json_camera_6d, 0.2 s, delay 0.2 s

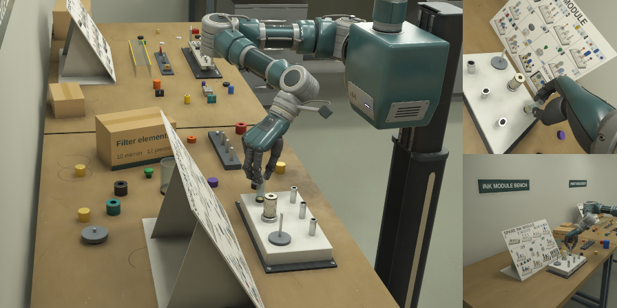R 70 50 1542, -7 91 42, -75 22 -62, 11, tips 16 34 124, 23 61 125, 7 61 124, -10 43 56, -22 42 51. Base. Camera 803, 5 -90 -43
{"arm": {"position": [0.070, 0.050, 1.542], "rotation": [0.654, 0.360, -0.666, -0.753, 0.223, -0.619], "gripper": 0.011, "thumb": [0.016, 0.034, 0.124], "index": [0.023, 0.061, 0.125], "middle": [0.007, 0.061, 0.124], "ring": [-0.010, 0.043, 0.056], "little": [-0.022, 0.042, 0.051]}, "base": [0.000, 0.000, 0.000]}

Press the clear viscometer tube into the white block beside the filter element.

{"arm": {"position": [0.070, 0.056, 1.546], "rotation": [0.654, 0.361, -0.665, -0.753, 0.224, -0.619], "gripper": 0.000, "thumb": [0.020, 0.068, 0.108], "index": [0.021, 0.040, 0.117], "middle": [0.006, 0.046, 0.117], "ring": [-0.010, 0.042, 0.056], "little": [-0.021, 0.042, 0.051]}, "base": [0.000, 0.000, 0.000]}
